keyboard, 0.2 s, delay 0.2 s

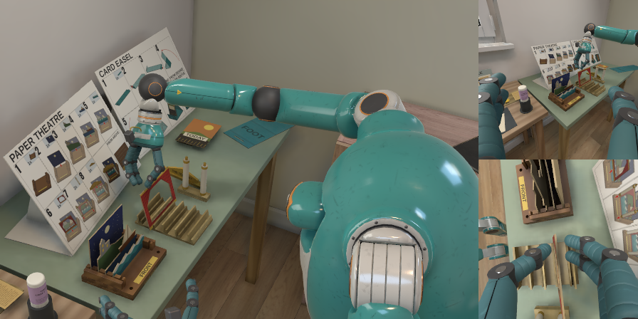R -170 884 1147, -6 90 -43, -88 15 45, 17, tips 0 -18 146, 12 16 147, -12 17 147. L -85 738 641, -43 8 90, 90 4 42, 126, tips 0 75 145, 12 -74 147, -12 -74 147. Base. Camera 1790, 5 57 82, 100 -9 0

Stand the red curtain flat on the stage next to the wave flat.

R> d2 f8 s1 x2 thumb 0 2 0 index 0 -2 0 middle 0 -1 0
